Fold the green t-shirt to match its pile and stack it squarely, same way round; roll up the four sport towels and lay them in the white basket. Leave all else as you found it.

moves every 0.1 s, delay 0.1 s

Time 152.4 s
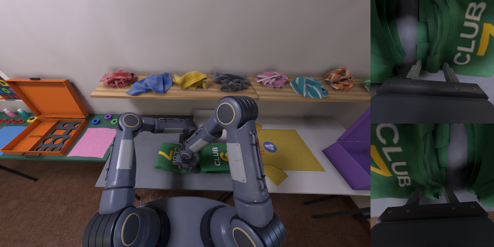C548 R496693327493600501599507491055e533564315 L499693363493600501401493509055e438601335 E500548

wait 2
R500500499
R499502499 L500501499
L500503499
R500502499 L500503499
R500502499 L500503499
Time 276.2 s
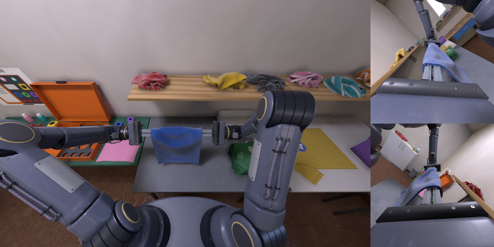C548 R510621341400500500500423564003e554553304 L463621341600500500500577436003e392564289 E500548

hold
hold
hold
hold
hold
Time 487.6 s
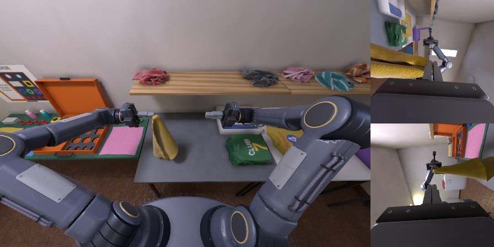C548 R520601351400497500497600499000e576550292 L462601351600497500497400501003e385568284 E500548

hold
hold
hold
hold
hold
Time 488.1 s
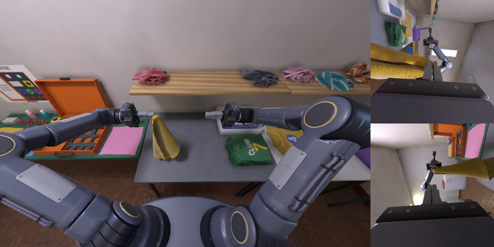C548 R520601351400497500497600499000e576550292 L462601351600497500497400501003e385568284 E500548

hold
hold
hold
hold
hold
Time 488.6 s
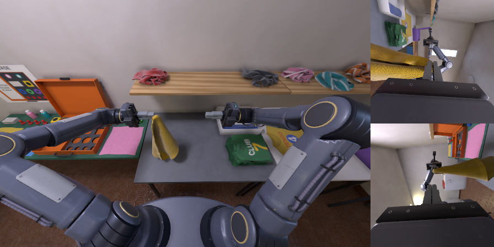C548 R520601351400497500497600499000e576550292 L462601351600497500497400501003e385568284 E500548

hold
hold
hold
hold
hold
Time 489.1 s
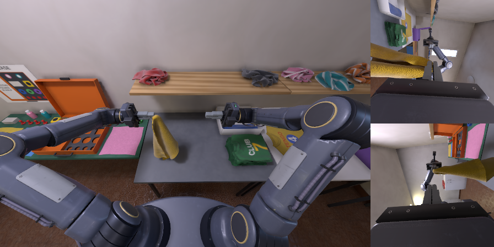C548 R520601351400497500497600499000e576550292 L462601351600497500497400501003e385568284 E500548

hold
hold
hold
hold
hold
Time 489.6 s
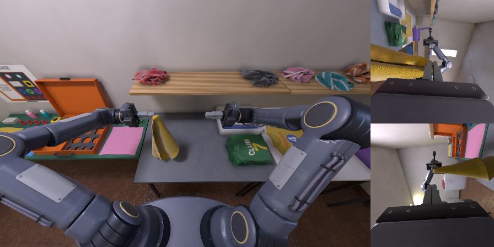C548 R520601351400497500497600499000e576550292 L462601351600497500497400501003e385568284 E500548

hold
hold
hold
hold
hold
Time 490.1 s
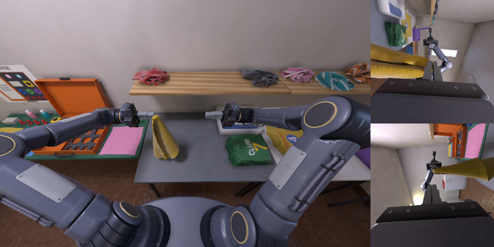C548 R520601351400497500497600499000e576550292 L462601351600497500497400501003e385568284 E500548

hold
hold
hold
hold
hold
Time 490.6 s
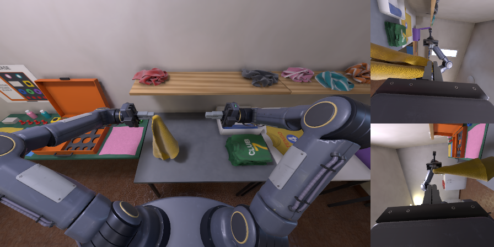C548 R520601351400497500497600499000e576550292 L462601351600497500497400501003e385568284 E500548

hold
hold
hold
hold
hold
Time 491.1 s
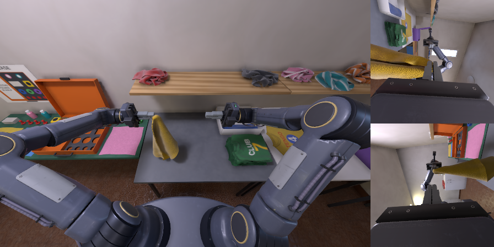C548 R520601351400497500497600499000e576550292 L462601351600497500497400501003e385568284 E500548

hold
hold
hold
hold
hold
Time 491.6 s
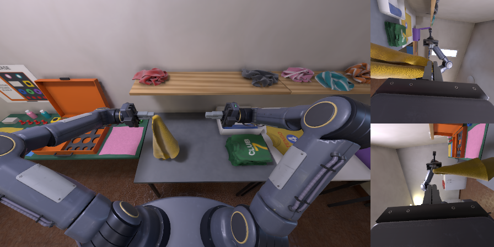C548 R520601351400497500497600499000e576550292 L462601351600497500497400501003e385568284 E500548

hold
hold
hold
hold
hold
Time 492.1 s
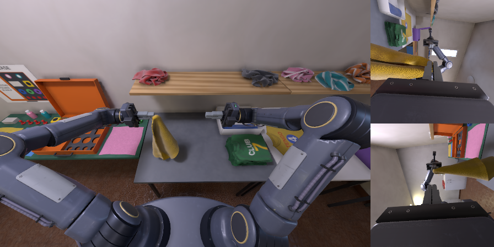C548 R520601351400497500497600499000e576550292 L462601351600497500497400501003e385568284 E500548

hold
hold
hold
hold
hold
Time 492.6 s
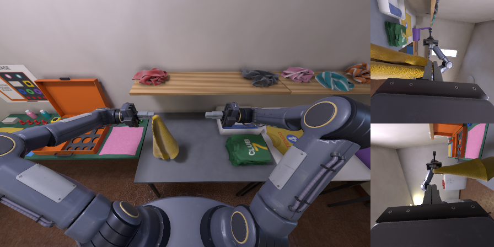C548 R520601351400497500497600499000e576550292 L462601351600497500497400501003e385568284 E500548

hold
hold
hold
R504502499503499498500 L497498501499500501500
R509504500507499497507 L494496504499500503500
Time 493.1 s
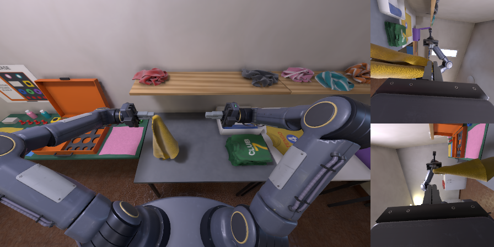C548 R520601351400497500497600499000e576550292 L462601351600497500497400501003e385568284 E500548

R513507501511498495500 L491495507500500505500
R516509501514498493509 L488494509499500506500
R517510502516498492500 L487494510499500506500
R517510502516498492508 L487493510499500506500
R516511502516497492500 L487494509499500507500
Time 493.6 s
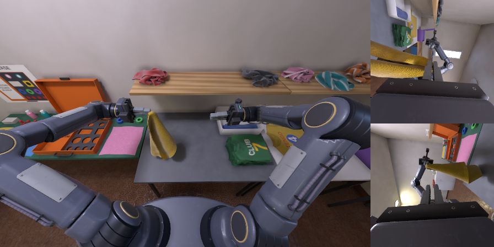C548 R527606352401510497509597523013e578551293 L455599356600507499507400502003e387566284 E500548

R516511502516497492503 L488495509499499507500
R516511503516498492500 L488495508499499506500
R516511503515498492504 L489496508499500506500
R516512503515497492500 L489497508499500507500
R515512503515497492504 L489497508499500507500
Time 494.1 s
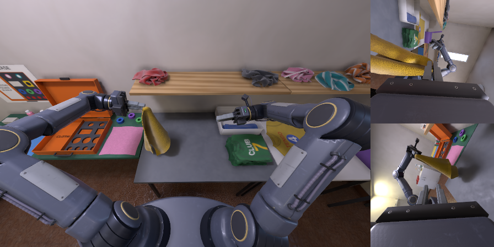C548 R536612354403526498521584551020e579552293 L449597362598519500519402505003e389565286 E500548

R514512503516497493500 L490497507500500506500
R515512502516495493503 L490499506500500505500
R515513502515493493500 L491499506500500505500
R514512503514493494504 L491499506500500505500
R513513502514492494500 L491499506500500505500
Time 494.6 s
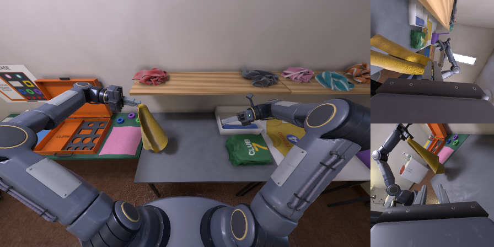C548 R544619356408539498525563574031e581554294 L443596366596529500529405505003e391566289 E500548

R514513502514492494503 L491499506500500504500
R514513502514492494500 L491499506500500504500
R513513503514492494504 L492499505500500504500
R513514503515492493500 L492499505500500504500
R513515503515492493503 L491499505500500505500
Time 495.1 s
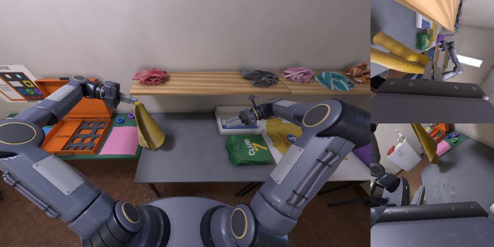C548 R551627358414550496518538591038e582556296 L438596370593537500537407505003e392567293 E500548

R512515503514492494500e499504506 L492499504500500505500
R512515503514492494503 L493499504500500504500
R513515503514492494500 L493500504500500504500
R512514503514492494500 L494500504500500504500
R509512503511493495500 L496500503500500504500
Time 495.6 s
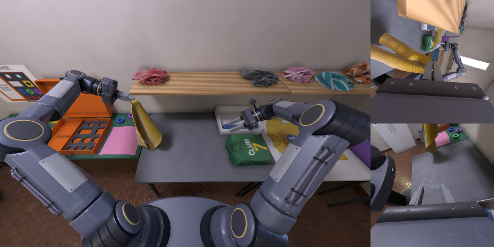C548 R558635360420561498506511599044e583558298 L434596373590544499544410505003e393568296 E500548

R506509502508495496500 L496500501
R504505500505498498500 L498499500
R501500499502500500503 L500499499501500501500
R500499499500500500500
hold
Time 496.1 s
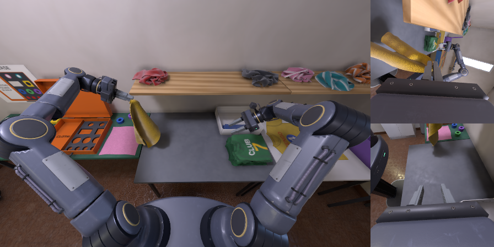C548 R561639361423564500500500600044e584559298 L433596374588547500547412505003e394568296 E500548

L500499499
hold
hold
hold
hold
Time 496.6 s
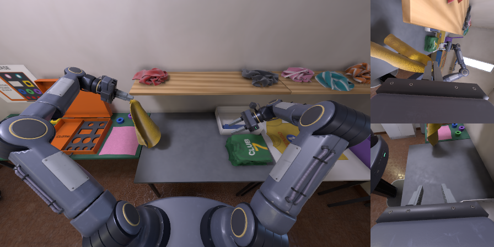C548 R560639361424564500500500600047e584559298 L432596374588547500547412505003e394568296 E500548

hold
hold
hold
hold
hold
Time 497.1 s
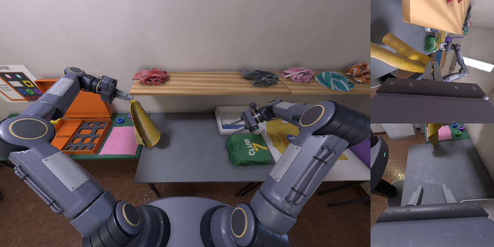C548 R560639361424564500500500600047e584559298 L433596374588547500547412505003e394568296 E500548

hold
hold
hold
hold
hold
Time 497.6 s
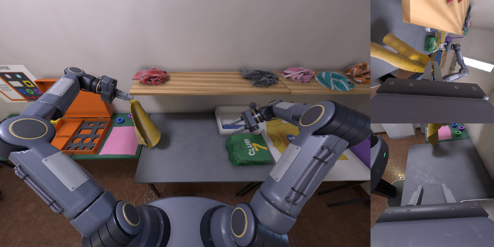C548 R560639361424564500500500600047e584559298 L433596374588547500547412505003e394568296 E500548

hold
hold
hold
hold
hold
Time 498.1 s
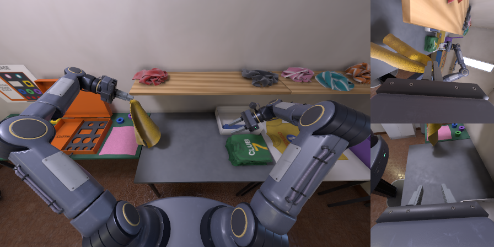C548 R560639361424564500500500600047e584559298 L433596374588547500547412505003e394568296 E500548

hold
hold
hold
L506504496500500501500
L513509493500500502500
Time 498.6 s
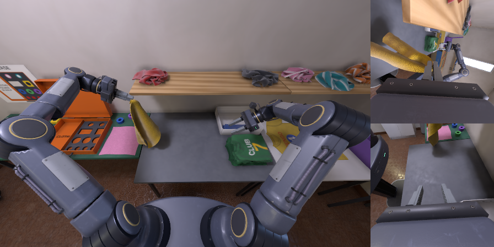C548 R561639361424564500500500600047e584559298 L433596374588547500547412505003e394568296 E500548

L520514490500500504500
L525518488499500506500
L528521487499500506500
L527522488500500506500
L525523488500500505500
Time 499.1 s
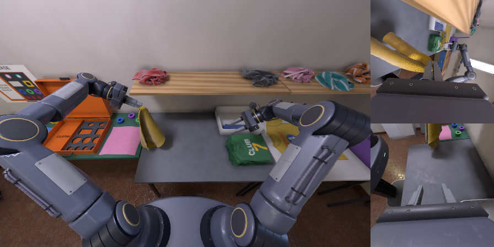C548 R560639361424564500500500600047e584559298 L445606369584554499554416506003e396561291 E500548

L524523489500500504500
L524524489500499504500
L524525489500500504500
L524525489500500504500
L523526490500500504500
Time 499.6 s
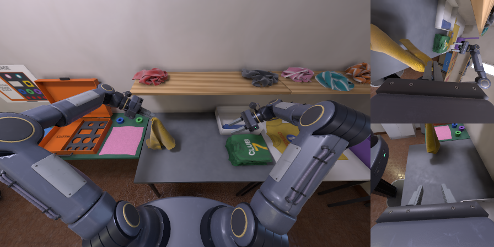C548 R560639361424564500500500600047e584559298 L459620363580561499561421506003e399559290 E500548

L523526490500500504500
L523527490500500504500
L523527490500500505500
L522526490501500505500
L522526490501500504500
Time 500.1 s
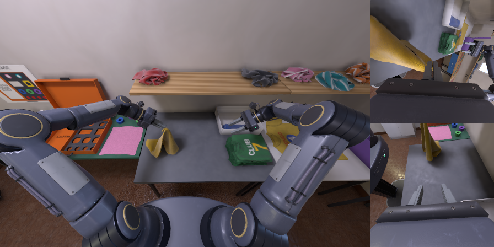C548 R560639361424564500500500600047e584559298 L471635358575567499567426506003e401559294 E500548

L523527489500500504500
L523526489500500504500
L523526489500500504500
L523526489500500503500
L523526490500500503500
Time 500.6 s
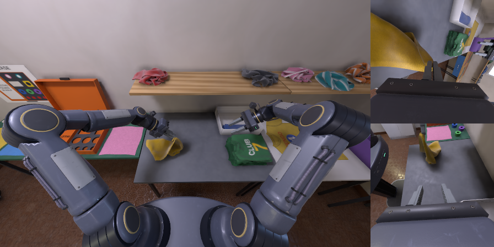C548 R560639361424564500500500600047e584559298 L484649353570572499572430505003e406562302 E500548

L523526490500499503500
L522525489500500504500
L523526489500500504500
L523525490501500503500
L523526490500500503500
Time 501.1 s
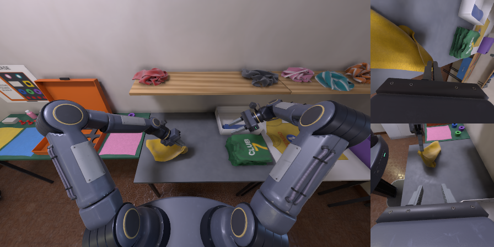C548 R560639361424564500500500600047e583559298 L495662348566575499575434505003e412566310 E500548

L522525489500500504500
L522526489500500504500
L522525489501500503500
L522526490500500503500
L522525490500500503500
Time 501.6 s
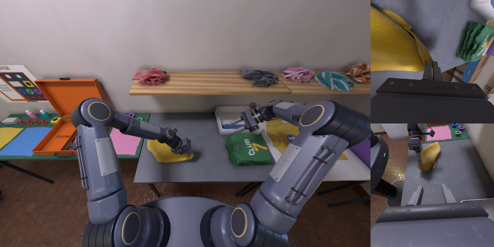C548 R560639361424564500500500600047e583559298 L509679342561579499579439505003e429573322 E500548

L517520492500499503500
L512515493
L506506496501500501500
L501501499
hold
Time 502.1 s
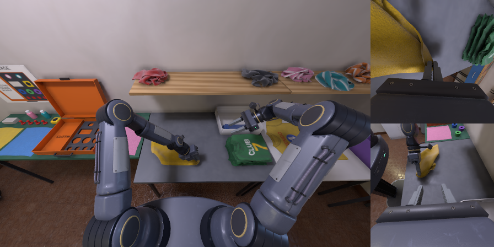C548 R560639361423564500500500600047e583559298 L516687339558582500582442505003e437577326 E500548

hold
hold
hold
L499499499
hold
hold
L499499499500500500524
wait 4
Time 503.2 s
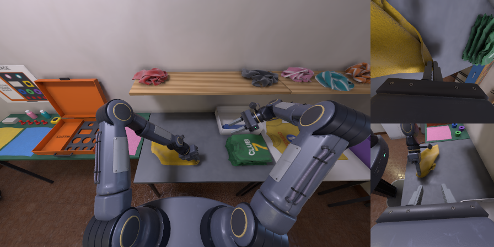C548 R560639361423564500500500600047e583559298 L516687339558582500582442505014e437577326 E500548

hold
hold
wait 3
L508496501501502502500
L515490503503505504506
L506475505507510505500
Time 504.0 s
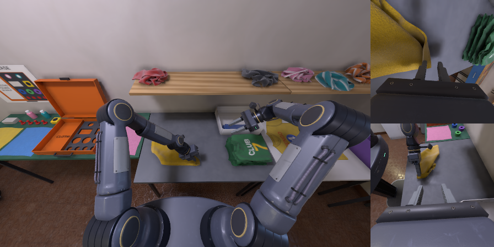C548 R560639361424564500500500600047e584559298 L518686339557582500582443504027e439576325 E500548

L489463508509514504511
L475461510509515503500
L469468511509516503506
R499499499 L468479510510518503500
L469489509510520503500
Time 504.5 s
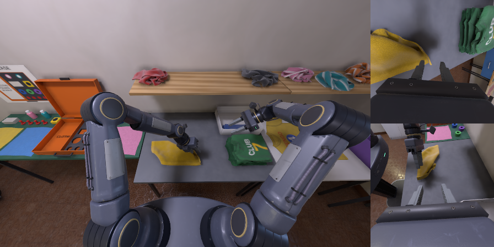C548 R560639361423564500500500600047e583559298 L510669345550587499583452471040e434561314 E500548

L468493509510521502500
L467494509510520502500
L466495508510520502500e472505495
L464495508510521502503
L462496509510521502500
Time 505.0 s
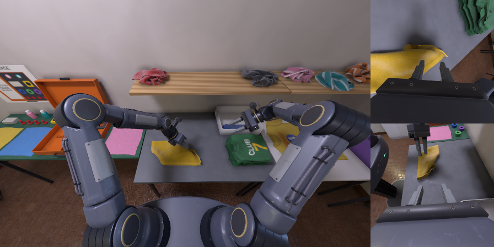C548 R560639361423564500500500600047e583559298 L492665350546589498566464434040e419562311 E500548

L462496508510520502504
L459497508510520502500
L458498508510520502500
L458498508510520502500
L456498507510521502500
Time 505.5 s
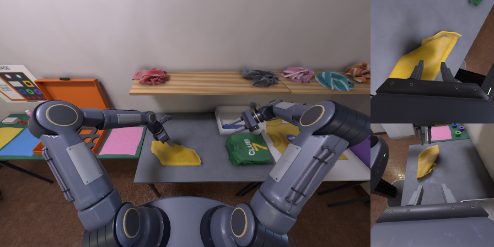C548 R560639361423564500500500600047e584559298 L472664355542591498540479411044e409564306 E500548

L453499507510521502503
L453499507510520502500
L460499506508516502500
L472500503506511502500
L485500501503506501500
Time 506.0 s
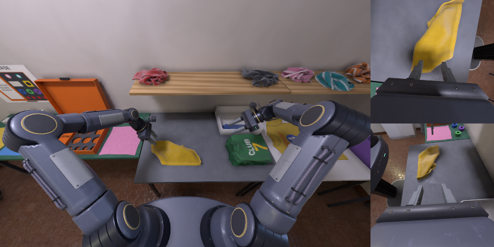C548 R561639361423564500500500600047e584559298 L447664359538593499503498400047e397567299 E500548

hold
hold
hold
hold
hold
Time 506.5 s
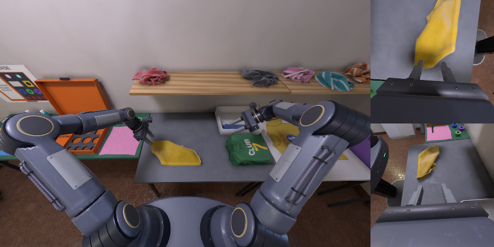C548 R560639361423564500500500600047e584559298 L445664359537593499500499400047e396568299 E500548

hold
L501499499
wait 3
R492502496500500498500 L503500496500500501500
R482506493500500495500 L507500491500500502500
R473511490501499491500 L511501487501500503500
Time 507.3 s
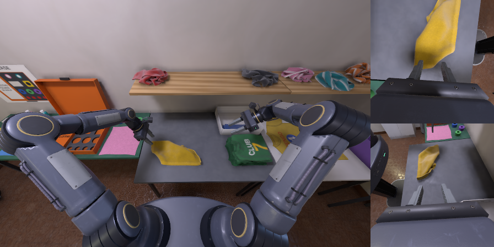C548 R558640360425566500500500600047e582557297 L446664358537593499500499400047e397566298 E500548

R467515487501499489497 L513503485501499505500
R464517485501499488500 L515505484500499505500
R465519485500499487500 L515506484500499505500
R467521486500499487500 L514507485500499505500
R470521486501499488500 L513508486500499505497
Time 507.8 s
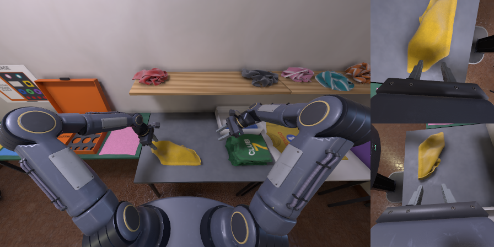C548 R542648354439579499498500600047e574551295 L453666351529596500501500400047e402562299 E500548

R470522486501499488500 L514508487500499505500
R471523486500499488500e473496507 L514509487500499505500
R473525486500500489500e471498510 L514510488500500503500
R474526486500502490500 L513511489500501501500
R476528486500502490500 L513513490500502501500
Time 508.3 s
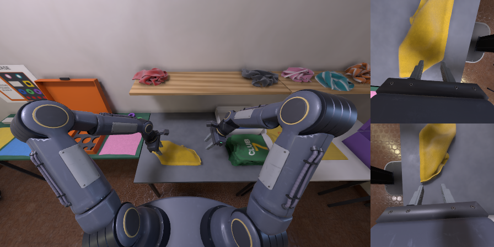C548 R524662347459591499497500600044e559549298 L461672344521598501503500400044e411560303 E500548

R477530486501502491497 L513515490500503501500
R478533486501503491497 L513518490500503500500
R480533486500503491500 L512519491500503500500
R484527489500502493500 L510516493
R489519492500502495500 L507511496500502500500
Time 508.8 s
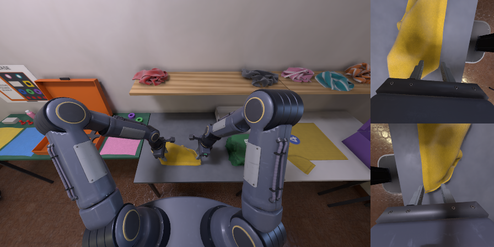C548 R514678341474597500502500600044e544553305 L467680340520598499498500400044e416563309 E500548

R495509495500501497500 L504505497
R499502497
hold
hold
hold
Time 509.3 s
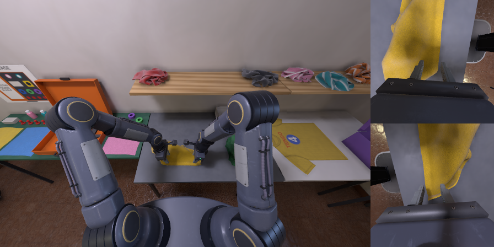C548 R511683338479598501503500600041e537555307 L469684339520598499496500400044e418564311 E500548

hold
R499503500 L501503500501499500497
R498507500 L502507500
R497511499500499500500 L503511499
R495514499 L504513500500499500500
R495516500500499500500 L504515499500498500500
